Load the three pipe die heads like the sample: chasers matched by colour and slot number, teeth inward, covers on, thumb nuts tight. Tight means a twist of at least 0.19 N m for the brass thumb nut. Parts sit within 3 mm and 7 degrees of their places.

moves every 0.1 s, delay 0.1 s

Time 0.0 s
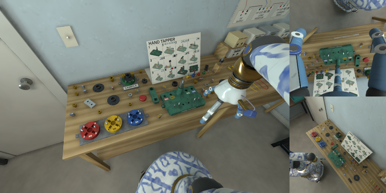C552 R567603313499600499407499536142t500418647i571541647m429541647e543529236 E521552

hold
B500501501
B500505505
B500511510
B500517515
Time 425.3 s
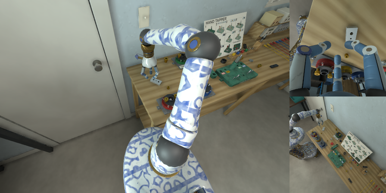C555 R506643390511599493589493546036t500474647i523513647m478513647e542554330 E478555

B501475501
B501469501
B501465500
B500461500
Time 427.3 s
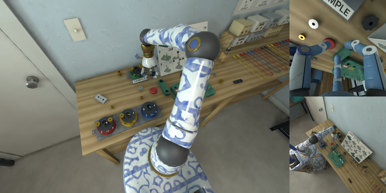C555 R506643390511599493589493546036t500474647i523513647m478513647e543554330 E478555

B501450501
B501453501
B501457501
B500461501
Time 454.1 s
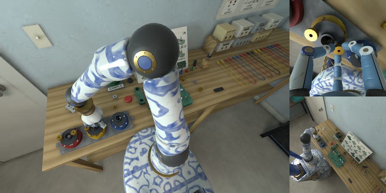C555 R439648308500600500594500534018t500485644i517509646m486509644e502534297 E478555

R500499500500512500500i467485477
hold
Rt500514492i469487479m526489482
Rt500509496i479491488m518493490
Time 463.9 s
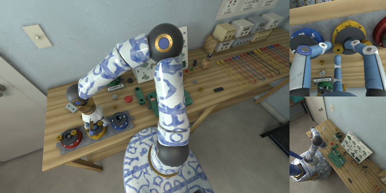C555 R440647308500600500404500528035t500475646i523513646m478513646e511546323 E478555

R499500501501442500500
R499500501500442500500
R499500500500443499500e500525522
R499500500501443499500
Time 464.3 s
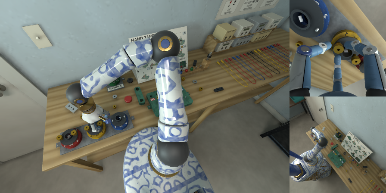C555 R440647309500600500422499437035t500475646i523513646m478513646e512556334 E478555

R499501500501442500500e498526519
R499501499501442500500
R499502499501447499500e497523515
R500501499501466499500
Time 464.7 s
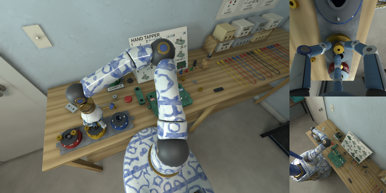C555 R439647309500600500496500400035t500475646i523513646m478513646e512567342 E478555

R500500500500487500500
hold
hold
Rt500502500i498499500m501499500
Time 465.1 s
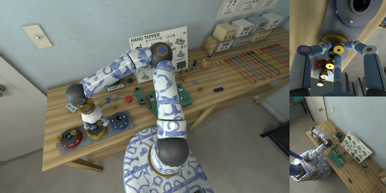C555 R439648309500600500527500404035t500475646i523513646m478513646e511571344 E478555

Rt500505500i496498500m503498500
hold
Rt500505500i496498500m503498500
Ri497498500m504498500
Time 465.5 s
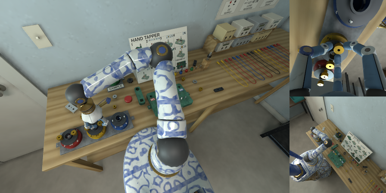C555 R439648309500600500526500403028t500479646i519511646m480511646e512571344 E478555

Rt500503499i495497498m504498499
Rt500510496i486492493m513493494
Rt500516492i478487487m520489488
R500500500500504500500t500509495i485491492m512493493
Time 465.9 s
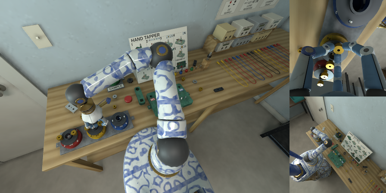C555 R439648309500600500526500403020t500483645i517510646m485509645e511571344 E478555

R500500500500523500500t500504498i491495496m506497497
R500501500500543500500t500503498i492495496
R501500500500553500500t500505498i489495495m507495497e501479487
R501500500499555501500t500509496i485494493m510493495
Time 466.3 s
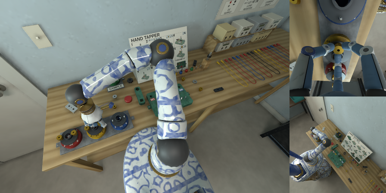C555 R439648309500600500484500401020t500483645i518509646m485509645e511566341 E478555

R501500500499555501500t500512494i482493490m513491492
R501500500500555500500i481492490m514491492e500477481
R501500499500556500500i482492490
R501500499499556501500
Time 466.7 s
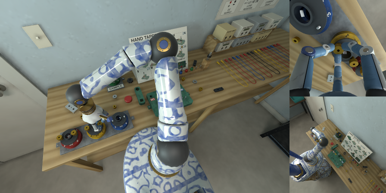C555 R440648309500600500423500436019t500484645i517509645m485509645e512557334 E478555

R501500499499555501500m514491491e498479478
R501500499499555500500
R501500499500555500500t500512494i482492490m515490490e495481476
R500500498500555501500i480491489m516489490
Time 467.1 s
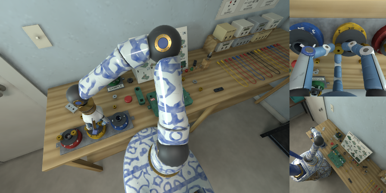C555 R440648308500600500403500523019t500484645i516509645m485509645e510547324 E478555

R500500498500555501500t500513493i479491488m517488489
R500499498499555500500t500514493m518488489e493486476
R500499498499555500500i478491488
R499500499500555501500i478490487m518486488
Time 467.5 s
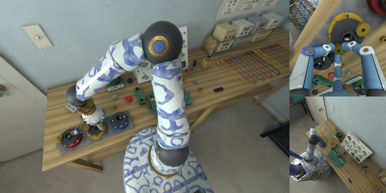C555 R440648308501600500450501587018t500485644i517509645m486510644e508540313 E478555

R499500498500556501500e493491479
R499499499500556501500i477493487m516485488
R499499499500555500500
R498500499500555500500t500510495i479497490m511484491e494496486
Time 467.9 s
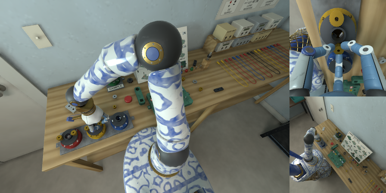C555 R440648308500600500530500596018t500485644i518506645m487512644e505536304 E478555

R498500500500555501500t500511494i477497489m512482490
R499499500500556501500t500512494i476499489m512479490
R500499499500556500500i477503490m513479488
R500499500499552500500t500510495i475506490m513480489
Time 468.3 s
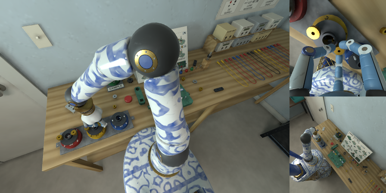C555 R439648308500600500585500553018t500486644i518502644m486512645e502534298 E478555

R502499501500533500500
R505499500500513500500t501505498i476507491m515498494
Ri487500495m508507501
Rt500501501i491502498m505509503
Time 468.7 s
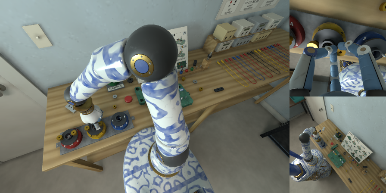C555 R438648308499600500600501505008t500490642i514501643m489494639e501534295 E478555

Rt500500501i493503499m502508503
R505500498t500495501i498507500m498510503
R505498498t500487502i506512502m490514505
Rt500481503i512516504m484517506
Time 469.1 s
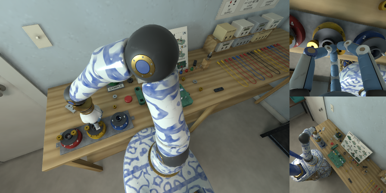C555 R438647308499600500600501505010t500487644i514499643m488496641e501533294 E478555

Ri513516504m484517505
R502500500500499499500t500491501i512512502m489513502
R500500500i505505500m496506500
Ri500501500m500502500
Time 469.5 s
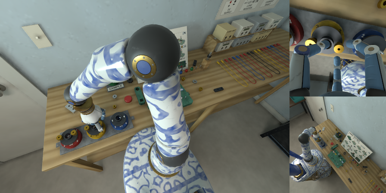C555 R439647308500600500600500506046t500470647i528516647m472515647e502533294 E478555

hold
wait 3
R500501500t500502500i498498500m502499500
R500503500500499500500t500505500i496497500m504498500
R500502500500497500500e501501505
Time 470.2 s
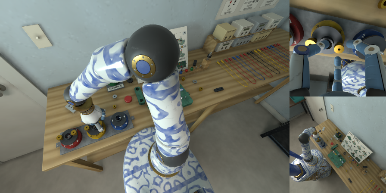C555 R439647308500600500600500506044t500470647i526515647m474515647e501533294 E478555

R500500500500494500500t500504499i495497498m505497498
R501499500500488500500t500512496i484491493m515491494
R500499500500480499500t500502499i496498499m503498499
R501500500501467499500t500507498i492495497m508495497
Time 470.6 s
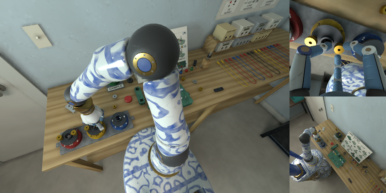C555 R439647308500600500598500520024t500479644i518510644m483510644e502534296 E478555

R500500499501454499500t500494503i506503503m493504504
R500500498501448498500t500495502i507503502m493505503e503503511
R500500499501447498500i508504503m491506504
R502500500502446499500i503502501m497502501
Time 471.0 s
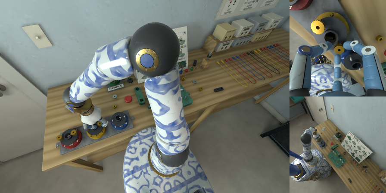C555 R439647307502600502564497576033t500476646i522512646m478512646e502534299 E478555

R502499500502446499500e507502509
R501499500502447499500i498499499m502499499
R501500501502447499500e509503513
R502500500502447500500
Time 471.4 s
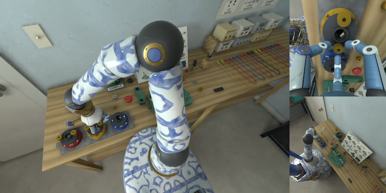C555 R440647308500600505500495600037t500474647i524514647m477513647e505535302 E478555

R502500501502447501500e513505517
R501500501502447501500
R501500501501447501500
R501499501501447500500e516516531
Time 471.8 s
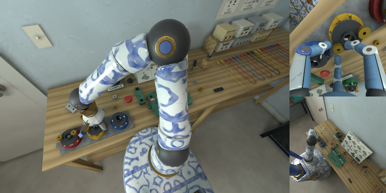C555 R440647308493600505423492563035t500474647i522513646m478513647e510538309 E478555

R501500502501447501500
R500500503501447501500
R499500502501447500500e511529537
R499503501500446500500
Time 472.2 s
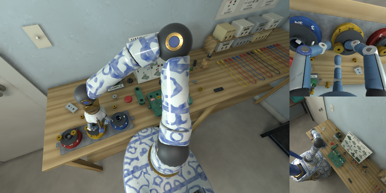C555 R440647309490599499401490489035t500474647i522513646m478513647e517545323 E478555

R499506502500450500500
R499504501500469500500
hold
hold
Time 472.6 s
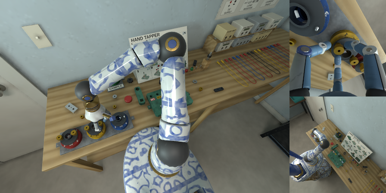C555 R440649309492599493423489437035t500474647i522513646m478513647e518557335 E478555

R500500500500500500500
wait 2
Rt500503500i498499500m502499500
Rt500505500i496498500m504498500
Ri496498500m504498500
Rt500505500i496498500m504497500
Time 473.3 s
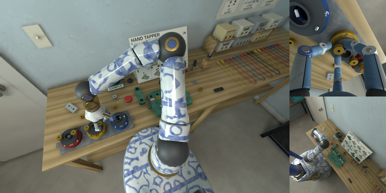C555 R440649309492599493423489437032t500477647i521512646m479512647e518557335 E478555

Rt500505500i496498500m504497500
Rt500505500i496497500m504497500
Rt500505500i501500500m504498500
R500500500t500501499i498499499m502499499
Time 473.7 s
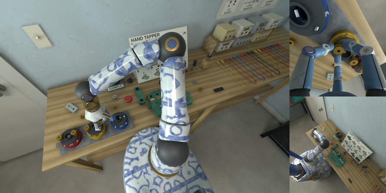C555 R440649309492599493423489437023t500482647i518511647m483510647e518557335 E478555

Rt500512494i484491491m515492491
Rt500520488i473484482m525485482
Rt500521488i473484482m526485482
R500500500500502500500
R500500499500505500500
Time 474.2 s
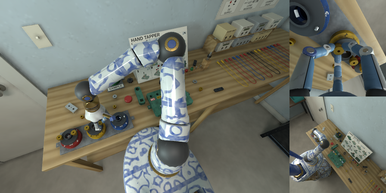C555 R440649309492599493423489437018t500485646i516509646m485509646e518557335 E478555

R500499499500509500500t500519489m524486483
R501499499500512500500i474486483
R501500499500515500500t500522487i470485479m527483480e500492493
R501500499500517500500t500525485i467484476m529480477
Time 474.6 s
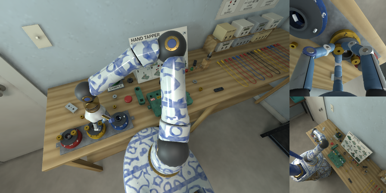C555 R440649309491599494417490445018t500485646i517508646m486510646e518555333 E478555

R501499499500511500500t500527483i463483472m531478473
Ri462485472
R500500498500501501500
Ri461486472
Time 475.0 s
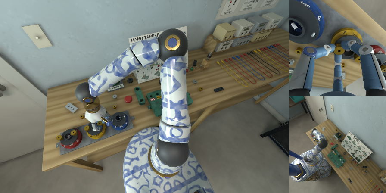C555 R440649309491599496409490460017t500486645i518506646m487508645e518553331 E478555

R500499498
R500499498500502500500
R500499498500506500500
R500499498500510500500i461487472m531480474
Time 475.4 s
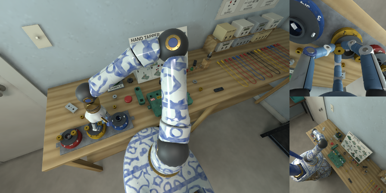C555 R440649309490599496409489461017t500486645i518506646m487508645e518552331 E478555

R500499498499509500500
Rt501526483i460489472m530479474
hold
hold
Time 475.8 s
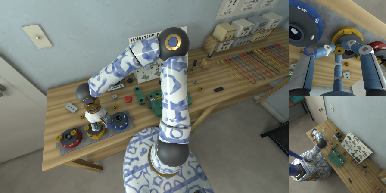C555 R440649309490599497405490470017t500486645i519506646m487509645e518551329 E478555

R500500498500509500500t501526483i459490471m530478473
R500500497500516500500
R499499498500513500500e498494493
R499499499t501525484i460492472m531476472
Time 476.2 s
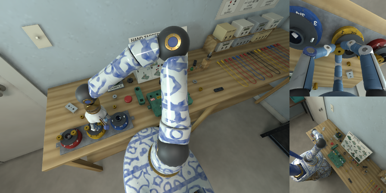C555 R440649308490599497403490478017t500486645i518505645m486510646e517549327 E478555

Rt501525484i460494473m531475472
hold
R499499500500502501500
R499499499500509501500t501524485i459495473m530473472
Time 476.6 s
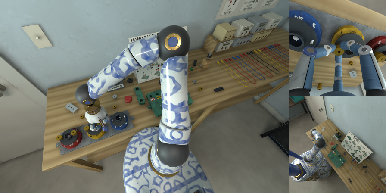C555 R440649308490599498402490485017t500486645i517505645m486511646e517548326 E478555

R499499499500516500500
R499499499500513500500
Rt501524485i459497473m530472471
hold
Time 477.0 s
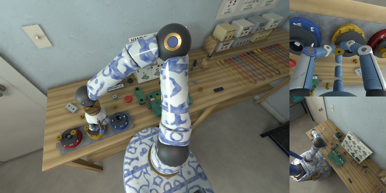C555 R440649308490599500401490500017t500486645i516504645m485511646e516546323 E478555

Rt501524485i459498472m530471470
Rt501524485
R499500500500504500500t501524485i458499472m530470470
R499500500500506500500t501523486
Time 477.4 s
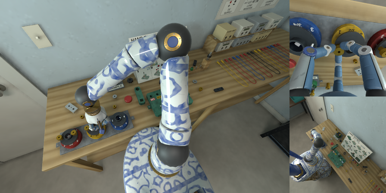C555 R440649308490599500401490501017t500486645i516505645m485511646e516545323 E478555

Rt501523486
Rt501523486i459499473
R499499501499502501500t501523486
Rt502523486
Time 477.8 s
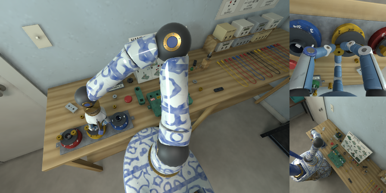C555 R440649308490599501401490505017t500486645i516506645m484510646e515545322 E478555

Rt502523486m531471469
R499500501500501500500t501518490i465498479m528479477
Rt500506497i489497495m509491495
Rt500499500i501500500m500501500
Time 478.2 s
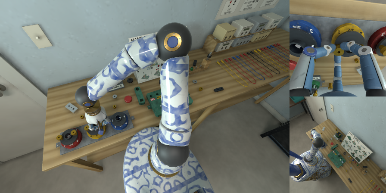C555 R440649308489599500401489505017t500486645i516506645m484510646e516545322 E478555

Rt500499500i501501500m499500500
Rt500499500i500502500m498501500
Rt500498500i500502500
Rt500494500i503505500m495502500
Rt500491500i505507500
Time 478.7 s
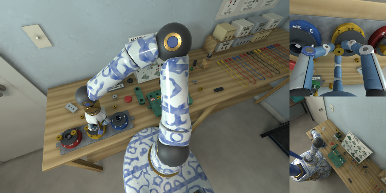C555 R440649308489599500401489506022t500483645i519506646m482511647e516545322 E478555

Rt500492501i505507500
R500499500i503505501
hold
Ri501504502
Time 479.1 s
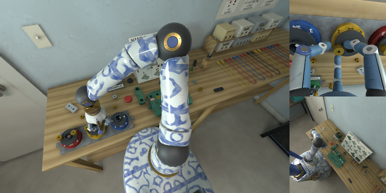C555 R440649308489599500401489506036t500474646i523511646m478513647e516545322 E478555

Ri500505502
hold
Ri500506501
R499499500i498503500m501499499
R499489500i499504500m501500500
R500479500500502500500m500500501e510495495
R502477501500508500500i501500500m499500500e510492491
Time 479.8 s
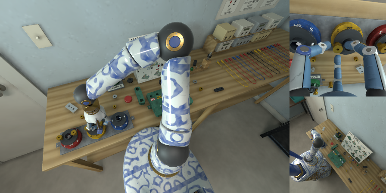C555 R440645308489599500401489506036t500474646i522514647m478513646e517544321 E478555

R503481502500517500500i500499500e507489484
R504488502500527500500e502485476
R505494502500536500500i500499500e498483471
R506497503500541500500
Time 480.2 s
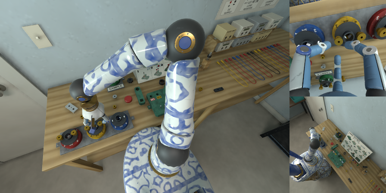C555 R441639309490599503405489530036t500474646i522514647m477513646e520540314 E478555

R506499504499542500500
R505500504499541500500
R505500503500538500500
R504499502500530500500
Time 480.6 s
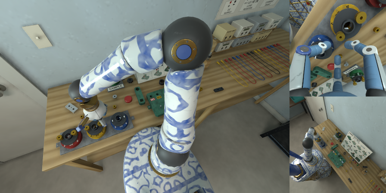C555 R444639311494599508440490579036t500474646i522513647m477513646e517533301 E478555

R503499502500522500500
R502500502500512500500e498500497
hold
hold
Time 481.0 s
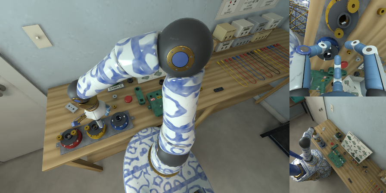C555 R445638311497599510470490595036t500474646i522513647m477513646e515531295 E478555

hold
hold
B500505500
B499515500
B499526500
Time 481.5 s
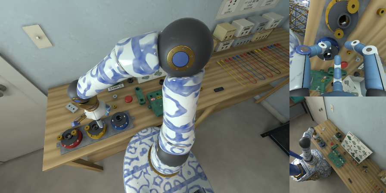C555 R445638311497599510470490595036t500474646i522513647m477513646e514532295 E478555

R498500499 B498534500
B498538501
B498540501
B498539500
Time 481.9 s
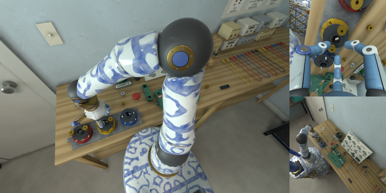C555 R445638311497599510470490595036t500474646i522513647m477513646e517531297 E478555

B498535500
B499526500
B500516500
hold
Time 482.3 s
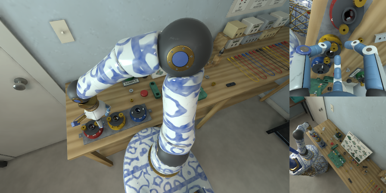C555 R445638311497599510470490595036t500474646i522513647m477513646e516531296 E478555

hold
hold
hold
R501500501500509500500
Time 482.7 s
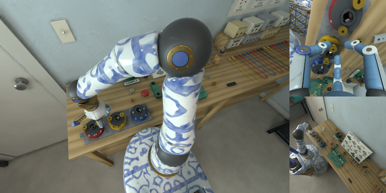C555 R445638311497599510470490595036t500474646i522513647m477513646e515532296 E478555

R502500502500519500500
R503499502500529500500
R504499503500537500500
R505500504500542500500
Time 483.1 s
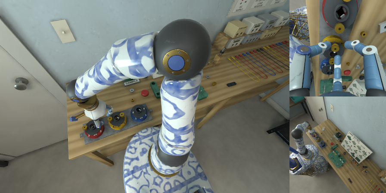C555 R446638312500599510502490599036t500474646i522513647m477513646e513531293 E478555

R505501504500544500500e495501500
R505503504500542501500e496502504
R505507504500538500500
R504514503500529500500
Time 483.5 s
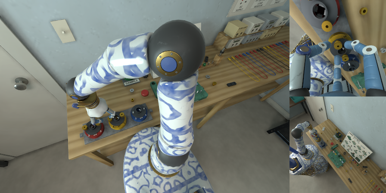C555 R448639314506600508560490580036t500474646i522513647m477513646e511531293 E478555

R502518502500519500500
R501512501500509500500
R501504500
hold
